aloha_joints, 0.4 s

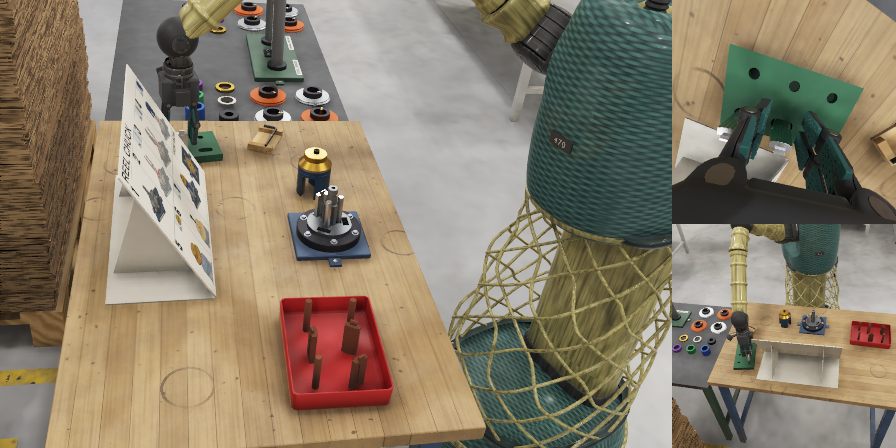R joints 130 28 -4 81 -20 -46 88, 810 -550 59, 1 0 -100, -99 16 -1, 42. Torso joints 602. Camera 1306 867 906, -45 -67 -58, -86 50 10
[2.268, 0.488, -0.071, 1.414, -0.346, -0.805, 1.545, 0.38, 0.602]

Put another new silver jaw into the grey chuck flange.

[2.269, 0.489, -0.072, 1.414, -0.345, -0.805, 1.543, 0.01, 0.602]
